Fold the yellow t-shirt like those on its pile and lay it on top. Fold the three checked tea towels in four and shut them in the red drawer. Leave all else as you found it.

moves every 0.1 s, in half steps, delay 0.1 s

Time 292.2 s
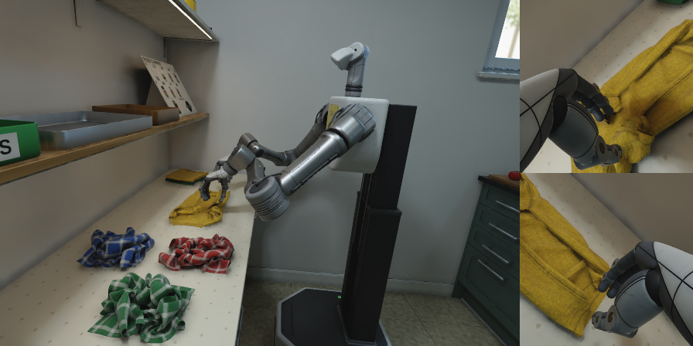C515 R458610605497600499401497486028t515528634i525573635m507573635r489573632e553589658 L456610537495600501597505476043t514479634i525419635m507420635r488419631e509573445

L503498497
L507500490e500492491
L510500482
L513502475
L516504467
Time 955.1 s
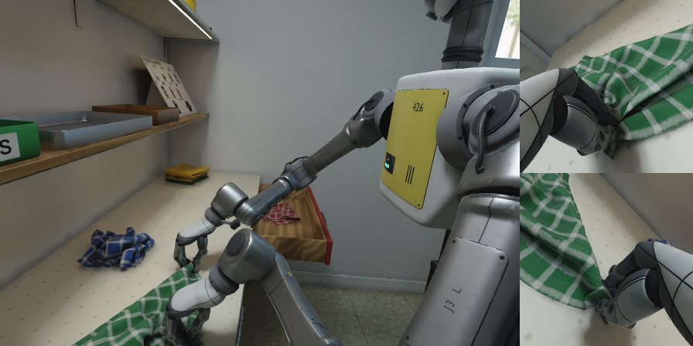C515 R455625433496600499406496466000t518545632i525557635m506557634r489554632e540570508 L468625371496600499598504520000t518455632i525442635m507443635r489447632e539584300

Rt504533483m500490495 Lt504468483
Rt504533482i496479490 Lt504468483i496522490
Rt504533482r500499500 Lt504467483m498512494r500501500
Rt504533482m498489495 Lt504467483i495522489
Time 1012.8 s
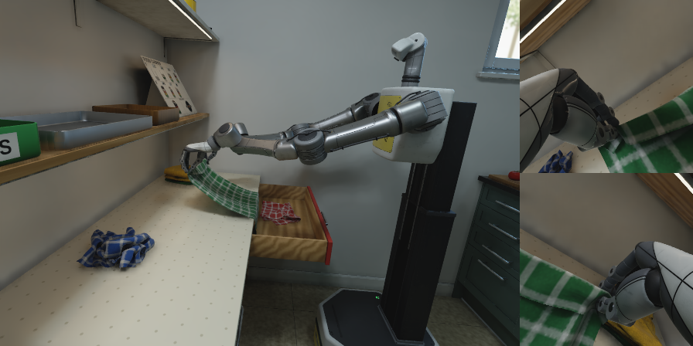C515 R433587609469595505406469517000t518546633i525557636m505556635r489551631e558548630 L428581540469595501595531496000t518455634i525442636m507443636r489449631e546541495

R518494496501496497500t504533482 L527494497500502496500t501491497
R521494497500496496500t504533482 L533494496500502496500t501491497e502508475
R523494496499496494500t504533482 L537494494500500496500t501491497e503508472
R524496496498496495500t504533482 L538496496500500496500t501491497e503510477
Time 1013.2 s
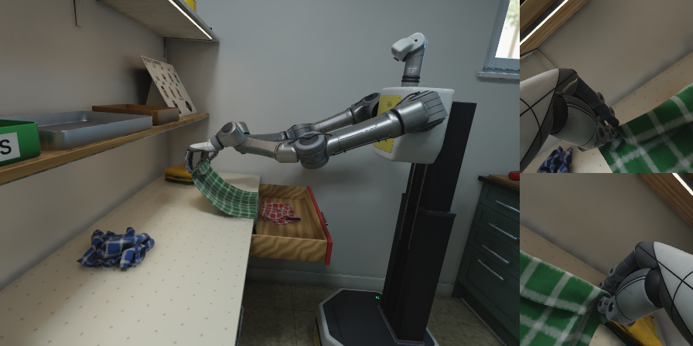C515 R436587609472596505405471515000t518546633i525557636m505556635r489551631e559548633 L433581540471596501596529496000t518455634i525442636m507443636r489449631e547543489

R527496497498496496500t504533482 L538498496499500494500t501491497
R528496498500496496500t504533482 L539498498499500494500t501491497
R527496497499496494500t504533482 L538496496499500494500t501491497
R529498496499496494500t504533482 L536496497501500493500t501491497
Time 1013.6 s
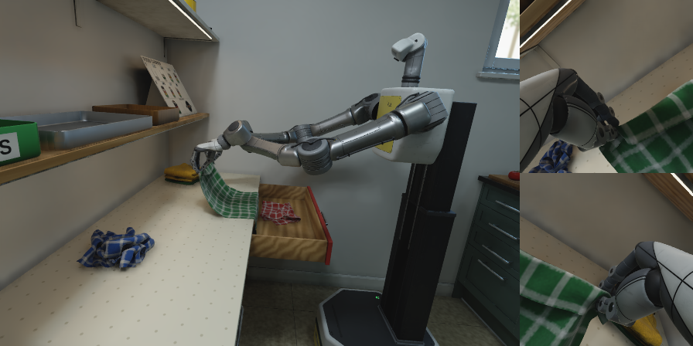C515 R441587608475597503404474512000t518546633i525558636m505556635r489551631e561549637 L441581539474597501597526496000t518455634i525442636m507443636r489449631e548547483

R530498497499498494500t504533482 L536498497501500493500t501491497
R530496497499500492500t504533482 L538500496499500492500t501491497
R531496497499500492500t504533482e503494512 L538498496499500492500t501491497
R534498498499500492500t504533482e504496514 L539500498500500491500t501491497
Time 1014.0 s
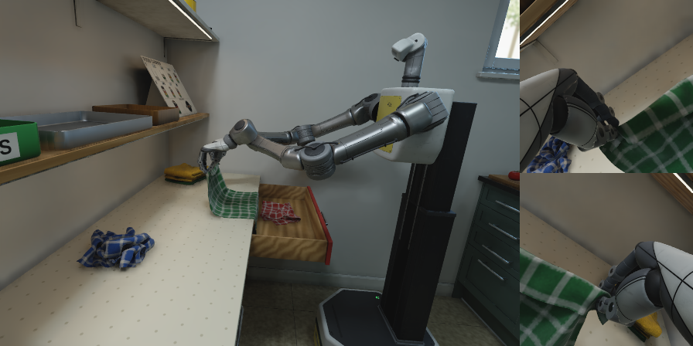C515 R447587607479598502403479511000t518546633i525558636m505556635r489551631e563550641 L448581539479598501598521496000t518455634i525442636m507443636r489449631e550549478

R534498498500500491500t504533482e505500511 L537500499500500491500t501491497
R532498498500500491500t504533482e504500509 L534498498499500494500t501491497
R530496499499500494500t504533482 L532500498499500494500t501491497
R528500498499500494500t504533482m500489495 L532504498499500494500t501491497
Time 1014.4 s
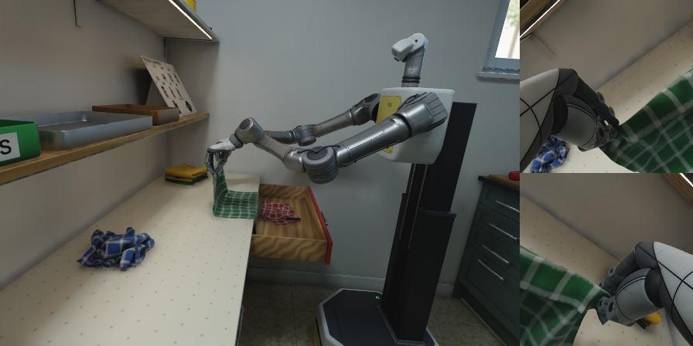C515 R454587607485599502402485511000t518546633i525558636m505556635r489551631e565551646 L456581539484599501599516496000t518455634i525442636m507443636r489449631e552552475

R528506498499500494500t504533482 L532506498499500494500t501491497
R526508499499500494500t504533482 L530510499499500494500t501491497
R524512500t504533482 L529516500499500494500t501491497
R524516500500500496500t504533482m500489494 L529522500500500496500t501491497e507508492
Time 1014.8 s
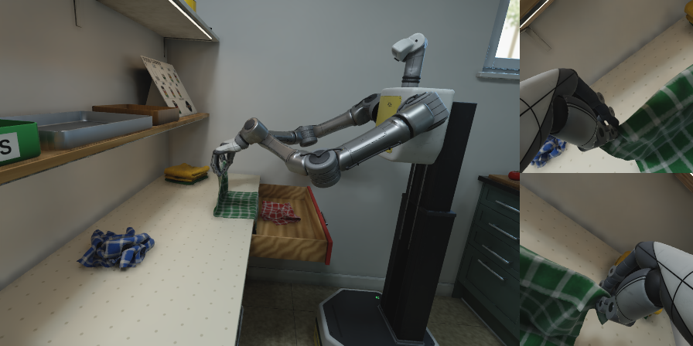C515 R460588607489599501401489511000t518546633i525558636m506556635r489551631e568552648 L463583539488599501599512496000t518455634i525442636m507443636r489449631e554554473

R524520500499500494500t504533482 L529524500500500496500t501491497e507508492
R523520498499500494500t504533482 L528524498499502494500t501491497e510514498
R523522498500500496500t504533482 L528526498499500494500t501491497e511516499
R523524498500500496500t504533482 L526528499500500496500t501491497
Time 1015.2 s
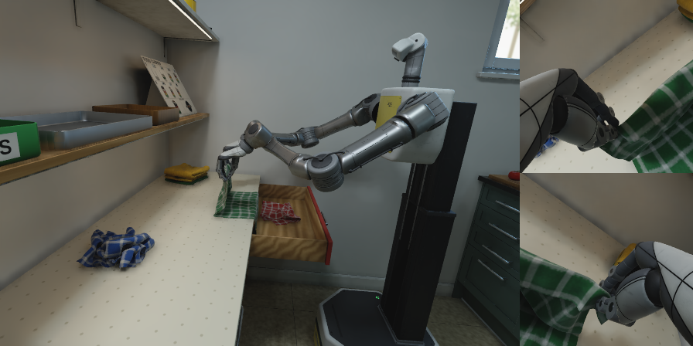C515 R465592608493600501401492511000t518546633i525558636m507556635r489551631e570554650 L469588539492600500600508496000t518455634i525442636m507443636r489449631e556557471

R524524500499500494500t504533482 L526528499500500496500t501491497
R524522500t504533482 L526526499499500494500t501491497
R524520500500498496500t504533482 L526524499499500494500t501491497
R524520500499498494500t504533482 L528524498500500496500t501491497
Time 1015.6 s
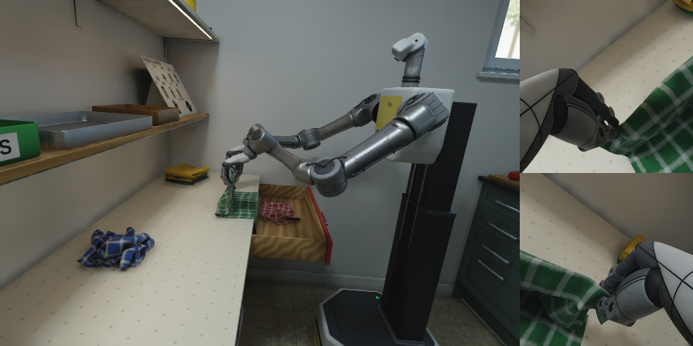C515 R469598608496600501401496511000t518546633i525558636m507556635r489551631e573557651 L474594539496600500600504496000t518455634i525442636m507443636r489449631e559561470

R524518500499498494500t504533482 L528522498501498493500t501491497
R524518500499498494500t504533482 L526522499501498493500t501491497
R524518500499496492500t504533482 L524524500499498494500t501491497
R523518498499496492500t504533482 L526524499499498494500t501491497
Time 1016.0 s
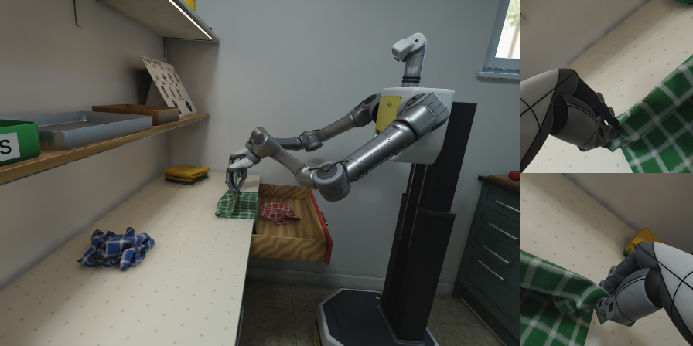C515 R475603608500600500400500510000t518546633i525558636m507556635r489551631e576559652 L480600539500600501600500497000t518455634i525442636m507443636r489449631e561564470

R522518499499496494500t504533482 L527522501499500494500t501491497
R524520500499496494500t504533482 L527524501499500494500t501491497
R524520500499498494500t504533482 L524524500499498494500t501491497
R523520498499498494500t504533482 L523522498501498493500t501491497
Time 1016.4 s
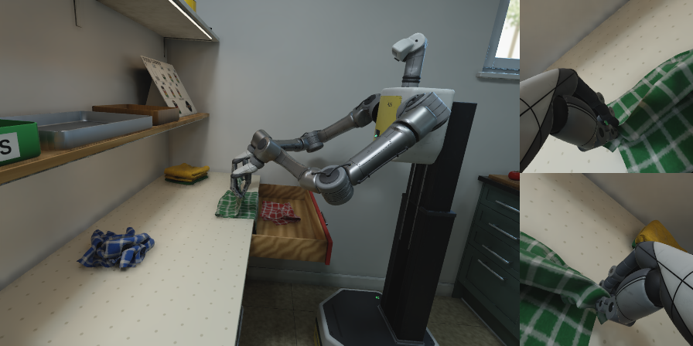C515 R479607608506600500400506507000t518546633i525558636m507556635r489551631e578560654 L485605539505600500600495498000t518455634i525442636m507443636r489449631e564567470

R522516499499496494500t504533482e502498504 L522520499499498494500t501491497
R517512499500496496500t504533482e500496504 L517518499499498494500t501491497
R513508500500498496500t504533482 L513512499t501491497
R509506500t504533482 L510506498t501491497
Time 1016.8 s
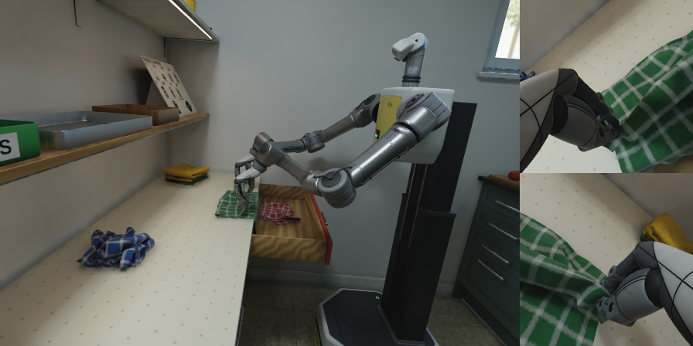C515 R484611608510600500401510504000t518546633i525558636m507556635r489551631e580561655 L489610539510600500600490499000t518455634i525442636m507443636r489449631e566570470

Rt504533482 Lt501491497
R504500498t504533482 Lt501491497
Rt504533482 L502498499t501491497
Rt504533482 Lt501491497
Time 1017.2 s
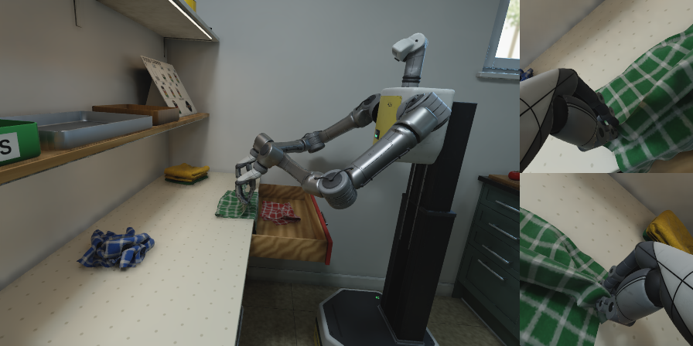C515 R485612608511599500401511504000t518546633i525558636m507556635r489551631e580561656 L490611539510599500599490499000t518455634i525442636m507443636r489449631e567570470

Rt504533482 Lt501491497
Rt504533482 Lt501491497
Rt504533482 Lt501491497
Rt504533482 Lt501491497
Rt504533482 L499498498t501491497
Rt504533482 Lt501491497
Rt504533482 Lt501491497
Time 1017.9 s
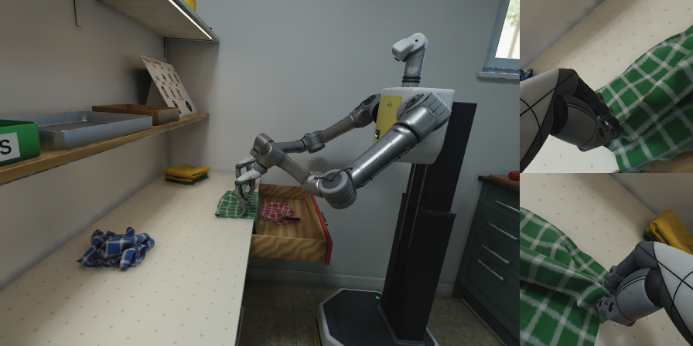C515 R485613608511599500401511504000t518546633i525558636m507556635r489551631e580561656 L490611539510599500599490499000t518455634i525442636m507443636r489449631e566570470

Rt504533482 Lt501491497
Rt504533482 Lt501491497
Rt504533482 Lt501491497
R499494498501500502500t504533482 L497494499t501491497
R493490499500502504500t504533482 L493488499501500502500t501491497
R488484499501502506500t504533482 L488480499500502504500t501491497
R486480498501502506500t504533482 L484474499499502507500t501491497e486484498
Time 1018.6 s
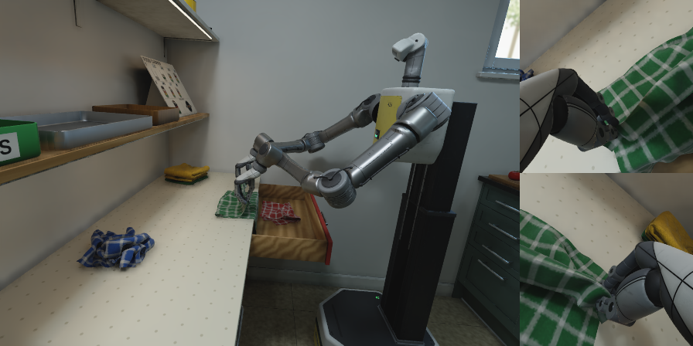C515 R484612608510600499401510505000t518546633i525558636m507556635r489551631e580561655 L489610539510600500600490499000t518455634i525442636m507443636r489449631e566570470

R481476498501502506500t504533482 L479472498501502508500t501491497e484482499
R479476498501504508500t504533482 L478470499501502508500t501491497
R479474498501504511500t504533482 L478468499500500509500t501491497
R479474498500504509500t504533482 L478468499500500509500t501491497
